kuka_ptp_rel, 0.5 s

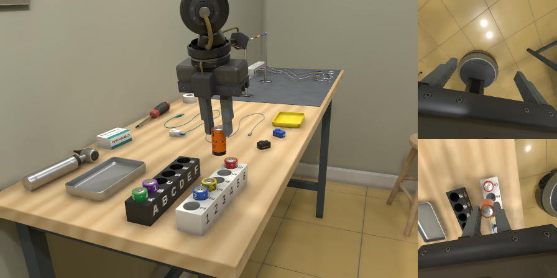R joints 118 28 96 75 66 34 116, 351 -745 129, -12 -12 -98, -69 72 0, 25. L joints 140 -10 -133 82 -41 55 -172, 527 -8 218, 0 0 -100, 0 -100 0, 110. Torso joints 596. Camera 581 -164 342, -32 -88 -35, -93 36 -4

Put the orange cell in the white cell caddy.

R: PTP_REL {A1 -3.27, A2 0.16, A3 1.41, A4 2.84, A5 -1.58, A6 -4.16, A7 -1.62}
R: GRIP(0.0)
L: PTP_REL {A1 0.07, A2 0.12, A3 0.08, A4 0.21, A5 0.00, A6 -0.12, A7 0.07}
